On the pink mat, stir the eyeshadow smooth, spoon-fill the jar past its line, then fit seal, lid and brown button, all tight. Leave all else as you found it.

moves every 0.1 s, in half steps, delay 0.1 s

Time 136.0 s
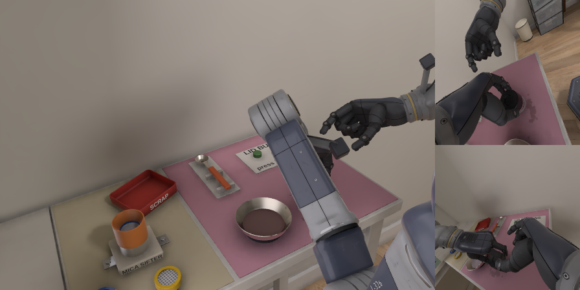C532 R556602414424543451448503585046t515505624i515588625m506543575r490540566l478539559e606610346 L539621401500600500431500427044t519484624i525425625m505425625r490457556l478459551e538608321

hold
hold
hold
hold
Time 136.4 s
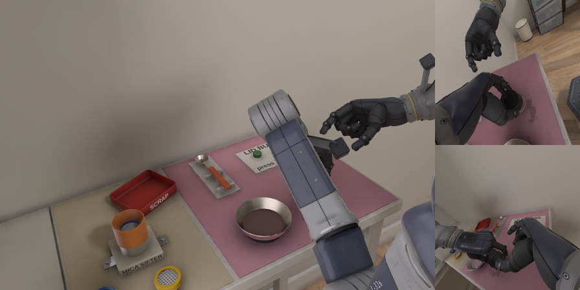C532 R556602414424543451448503585046t515505624i515588625m506543575r490540566l478539559e606610346 L539621401500600500431500427044t519484624i525425625m505425625r490457556l478459551e538608321

hold
hold
hold
hold
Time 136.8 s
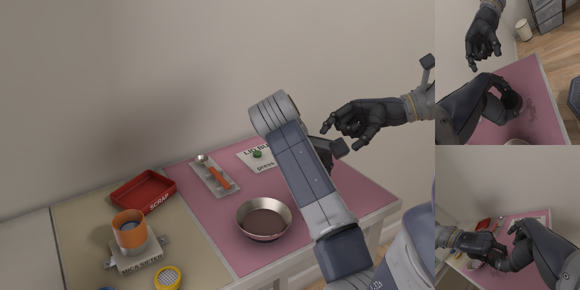C532 R556602414424543451448503585046t515505624i515588625m506543575r490540566l478539559e606610346 L539621401500600500431500427044t519484624i525425625m505425625r490457556l478459551e538608321

hold
hold
hold
hold
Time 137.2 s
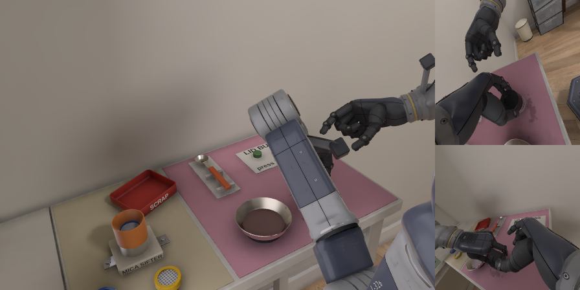C532 R556602414424543451448503585046t515505624i515588625m506543575r490540566l478539559e606610346 L539621401500600500431500427044t519484624i525425625m505425625r490457556l478459551e538608321

hold
hold
hold
Re489498501
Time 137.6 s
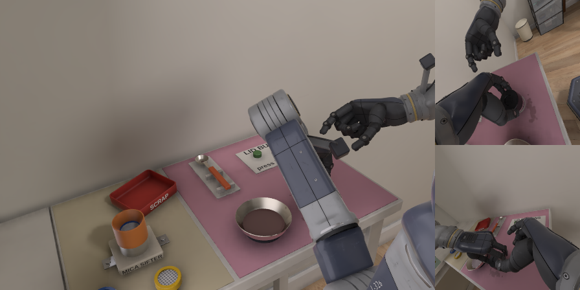C532 R556602414424543451448503585046t515505624i515588625m506543575r490540566l478539559e606610346 L539621401500600500431500427044t519484624i525425625m505425625r490457556l478459551e538608321

Re476494500
Re470492501
R496500510503500497500t500508500i500491500e481498515 Lt500468491i498516496m501515495
R490500533508500491500t500512500i500488500e513510540 Lt501500500i500501500m500501500
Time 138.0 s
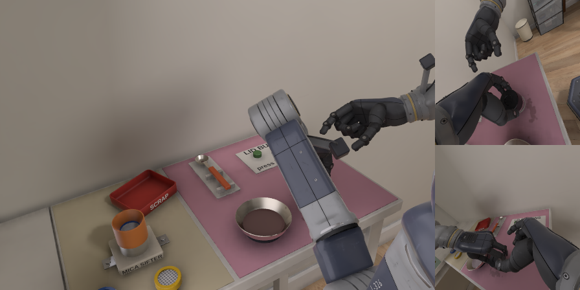C532 R556602415424543452448503585043t515506624i515586625m506543575r490540566l478539559e601609348 L539621401500600501431500427045t519484624i525425625m505425625r490457556l478459551e538608321

R486504549510498485500t500511500i500488500e515512556 L501502498t500502500i500499500m500499500
R487512555512498484500t500510500e485500556 Lt500502500i500497500m500498500
R484514558513500485500t500507500i500495500 Lt500502499i500496500m500496500
R479514561513500485500t500502500i500496500 Lt499507499i499492500m500492500r500501502l500501501
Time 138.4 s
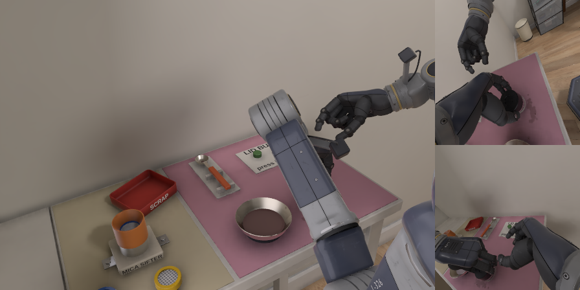C532 R552605428431556455447502585024t515520624i515574625m506543575r490540566l478539559e598610360 L539621401500600500431500427051t519488624i525422625m505422625r490457556l478459551e538608321

R475522574514498481500t500502500 Lt497513499i499486500m501484500r500500504l501502505
R475532587517498478500t501511498i501487498m500500499r500500499l501500499 L501496498t497510500m501488500r500501504l500501504
R475542590518498476500t500502500i500499500r500500501l501500500 L501484498t497504500i499495500m501495500r500503504l500501503
R475550584518498476500t501512497i501488497m500500499r500500499l500500499 L500468497t498499501m501500500r500503504l500500502
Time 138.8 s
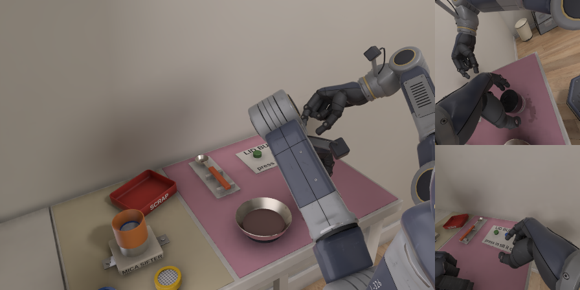C532 R546614449444573461445502583014t516526624i516567625m506543574r490540566l479539559e588604374 L539619401500600500431500427075t516499624i524409625m506409625r490459561l478460555e538607321

R478550565517500480500t499496501i499506501m500500501r500500501l500500501 L494448495508492499500r500501504
R483542544514500483500 L485434490517484499500t499498500r500499503l501500502
R491524519509500489500 L465436483523478498500r500500502
L445444478524476497500t500499500r500500502l500500502
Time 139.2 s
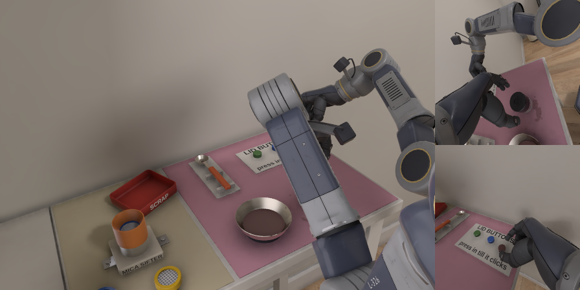C532 R544622458452581467444501583018t515524624i515571625m506543575r490540566l479539560e586601380 L535607399500599511440509421072t515497624i524410625m506409625r490459565l479461557e538608321

L426452473524476497500l500500502
R500498497 L411458468525476495500
L404466467524476494500
L401472467522478493500
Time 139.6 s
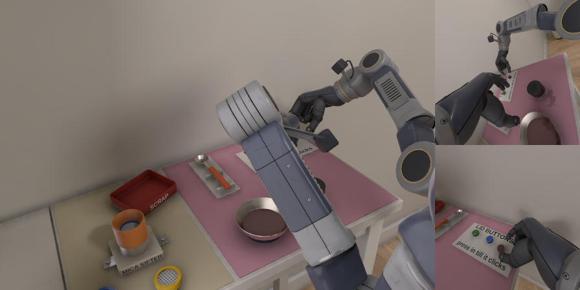C532 R544622458452582467444500583019t515523625i515571626m506543575r490540566l479539560e586601380 L513597393499595532458528414072t515497624i524410625m506409625r490460566l478461559e536609316

L401476467522480493500
L401482467522480493500e490500496
L400486466522480493500e489500501
L401488467523480491500e486498501
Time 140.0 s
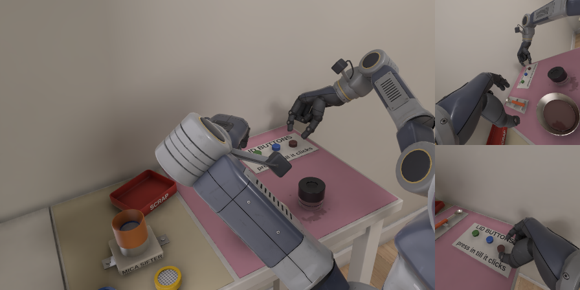C532 R544622458452581467444500583019t515523625i515571626m506543575r490540566l479539560e586601380 L491593386499588548474546415072t515497624i523410625m506409625r490460566l478461559e533609315

L406492468526478488500
L413494469525478487500
L433496476520482489500
L459498486518486492500
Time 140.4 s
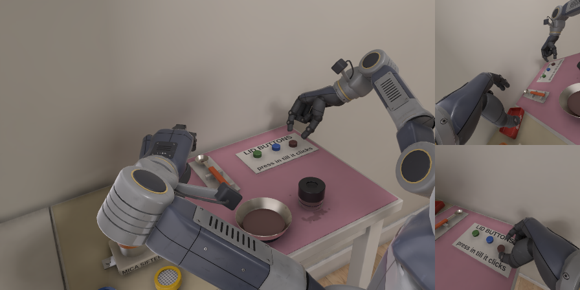C532 R544622458452582467444500583019t515523625i515571626m506543575r490540566l479539560e586601380 L474591381499579561489561421072t515497624i523410625m506409625r490460566l478461559e530609314

L482500493
hold
L501498498500500500500
L503500500
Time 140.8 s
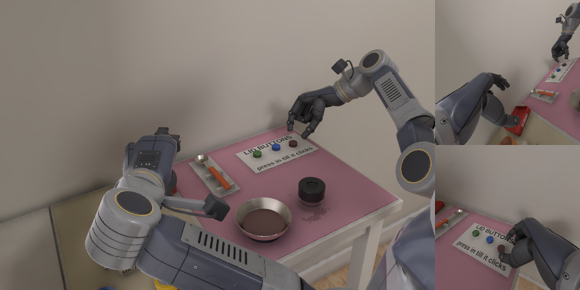C532 R544622458452582467444500583019t515523625i515571626m506543575r490540566l479539560e586601380 L472591381498576564493564424072t515497624i523410625m506409625r490460566l478461559e530609314

hold
R500502497
R494516495
R490528494501500498500
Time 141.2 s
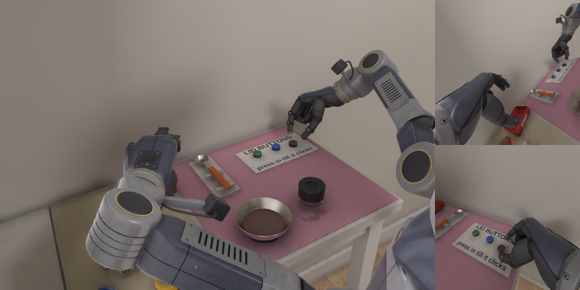C532 R543623457452582467444500583019t515523625i515571626m506543575r490540566l479539560e587602379 L472592381498577564493564424072t515497624i523410625m506409625r490460566l478461559e530609314

R491526495
R495518496e495500496
R500510497
hold
